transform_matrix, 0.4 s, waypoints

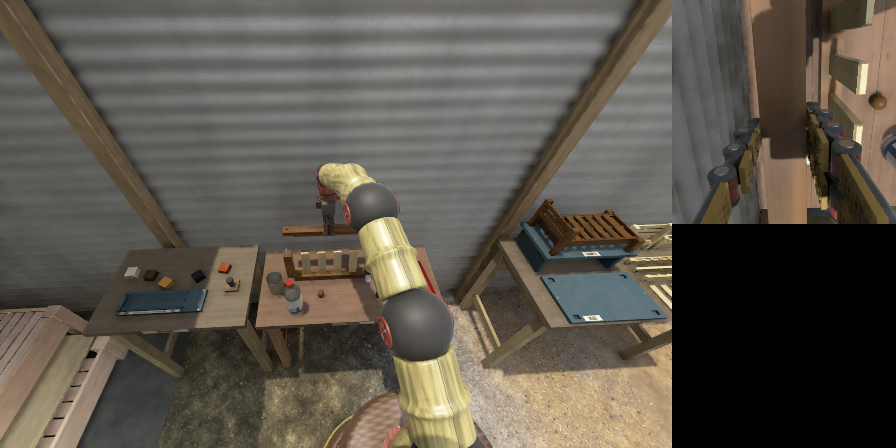R 816 93 242, 1 0 -100, -100 9 -1, 36. Camera 62 181 1082, 67 -11 -73, -15 -99 0
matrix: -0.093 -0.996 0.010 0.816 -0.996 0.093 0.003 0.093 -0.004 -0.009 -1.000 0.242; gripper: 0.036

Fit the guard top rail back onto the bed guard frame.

matrix: -0.093 -0.996 0.005 0.754 -0.996 0.093 0.003 0.099 -0.003 -0.005 -1.000 0.271; gripper: 0.026
